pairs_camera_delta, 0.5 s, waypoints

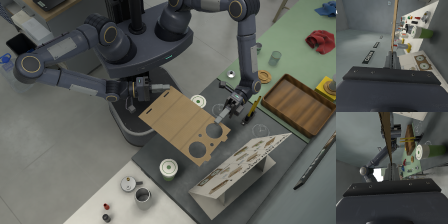R -5 -98 1205, 100 -6 4, -1 49 87, 1. L 191 37 1136, -66 65 -37, -2 47 88, 1. Base. Camera 1911, 1 -49 -87

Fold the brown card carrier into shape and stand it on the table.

R: position x=+0 y=-4 z=-7 rotation rx=+4.6 ry=-4.3 rz=+2.6 grip=-1 | L: position x=+0 y=-10 z=-17 rotation rx=-11.3 ry=+10.8 rz=-6.2 grip=-1 | base forward=+0 left=+0 turn_left=+0.0
